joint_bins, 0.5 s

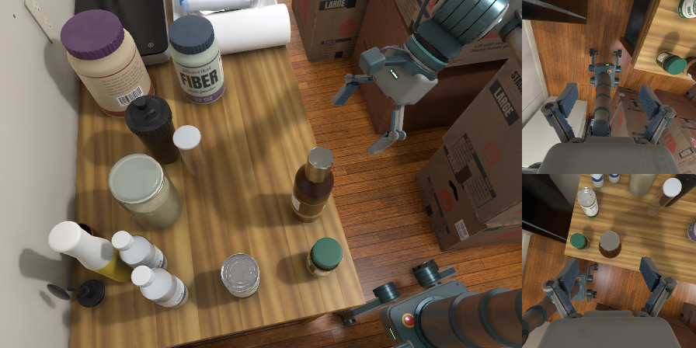R joints 64 103 -30 131 102 -82 29, 350 -415 1261, 55 5 -83, 9 -100 0, 96. L joints 113 10 -90 84 -68 96 -105, 451 -38 1223, 0 0 -100, 0 -100 0, 96. Torso joints 436. Base. Camera 604 -164 1750, -15 -41 -90, -93 36 -1

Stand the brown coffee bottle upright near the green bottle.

129 128 132 127 131 124 127 255 128 128 128 128 128 128 128 255 128 128 128 128
